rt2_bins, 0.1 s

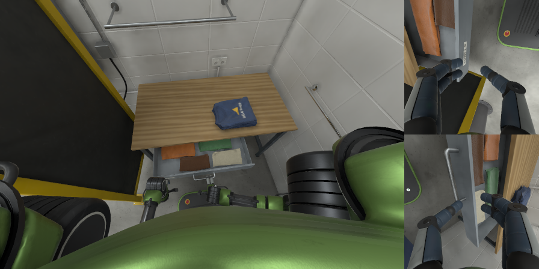R 235 -77 855, 69 -1 -72, 72 0 69, 32, tips 0 -25 145, 12 24 146, -12 24 146. L 228 198 876, 37 0 -93, -93 1 -37, 32, tips 0 25 145, 12 -24 146, -12 -24 146. Base. Head -8 62. Camera 93 -9 1796, 46 -6 -88, -14 -99 0

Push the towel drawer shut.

0 128 128 121 128 128 128 190 128 128 128 128 128 128 128 128 128 128 128 120 128 128 128 189 128 128 128 128 128 128 128 128 128 128 128 128 128 128
